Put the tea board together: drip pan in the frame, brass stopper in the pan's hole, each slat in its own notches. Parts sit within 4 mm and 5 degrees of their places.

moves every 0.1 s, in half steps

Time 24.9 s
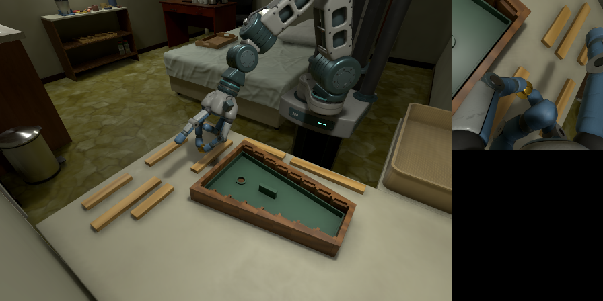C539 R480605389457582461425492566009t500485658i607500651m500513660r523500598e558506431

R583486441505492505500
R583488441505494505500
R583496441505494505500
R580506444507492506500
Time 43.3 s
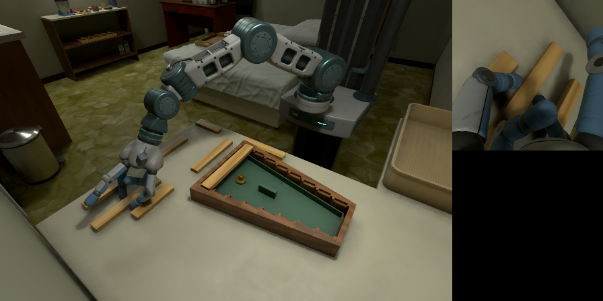C539 R431622354464579451420500560029t500476657i607500651m500524658r523500598e512541415

Rt500504500
hold
Rm500493499
Rm500492498
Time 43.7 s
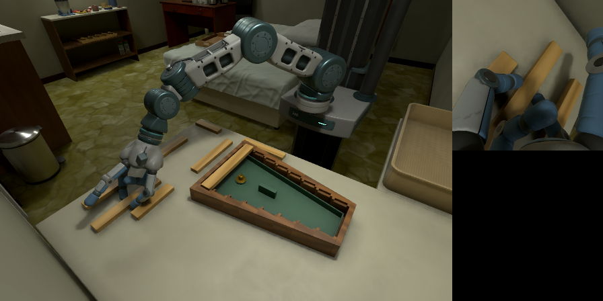C539 R431622354464579451420500560025t500477658i607500651m500521659r523500598e512541415

Rt500503498m500491498
Rm500489496
Rt500504497m500488495
Rt500506496
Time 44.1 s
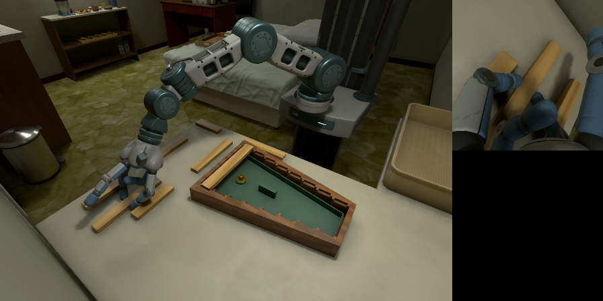C539 R431622354464579451420500560024t500476658i607500651m500519659r523500598e512541415

hold
hold
hold
R504478501502500500500
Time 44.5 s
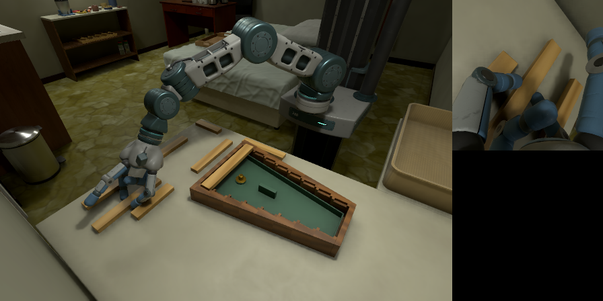C539 R431621354464579451420500560023t500476657i607500651m500519659r523500598e513541415

R514456503
R541442509503500503500
R568444515505500505500
R590454518505500507500
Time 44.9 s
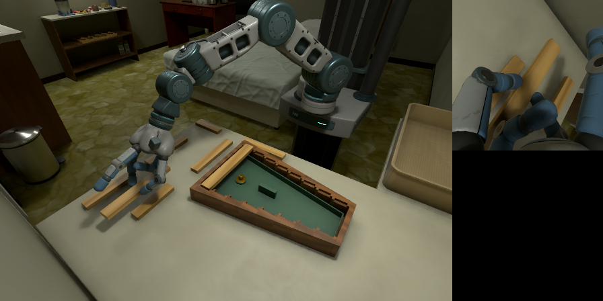C539 R441610356461579453420496560023t500476657i607500651m500519659r523500598e522531416

R601470525506500508500
R605480526507502506500
R607484524507502506500
R607486524506500508500
